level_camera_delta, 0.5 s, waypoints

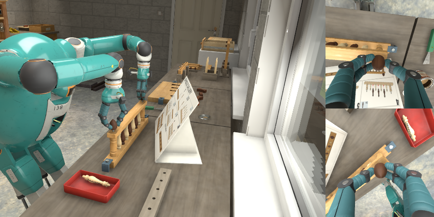R -165 430 972, 0 100 0, -79 0 -62, 20, tips 0 -19 145, 12 19 146, -12 17 146. L -77 431 1342, 0 100 0, 18 0 98, 20, tips 0 18 145, 12 -19 146, -12 -19 147. Base. Camera 594, 2 35 94, 100 -6 0

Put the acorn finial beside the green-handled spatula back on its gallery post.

R500506500500504500485t500510497i500491497m500492497 L500506500500504500486t500484494i500513495m500513495 B500500500
